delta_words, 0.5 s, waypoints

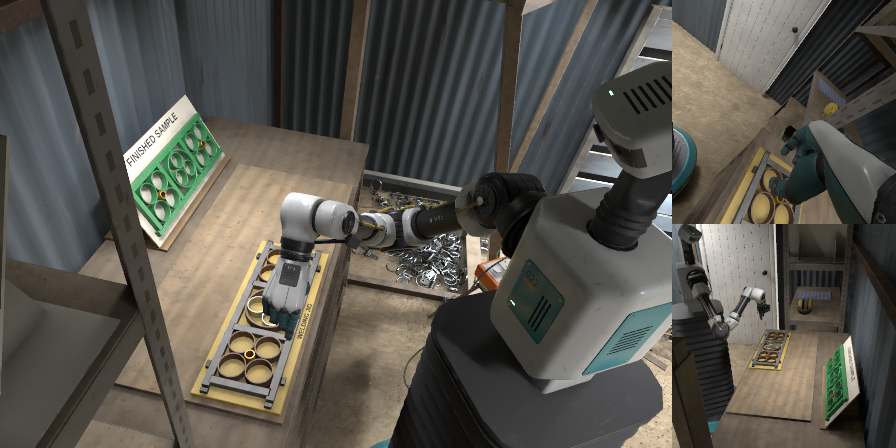R -18 766 565, -1 100 -4, -19 -4 -98, 22, tips 16 22 125, 16 73 125, 6 43 74, -10 40 66, -22 39 60. Base. Camera 959, 6 66 75, 100 -9 0

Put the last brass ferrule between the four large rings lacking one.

done
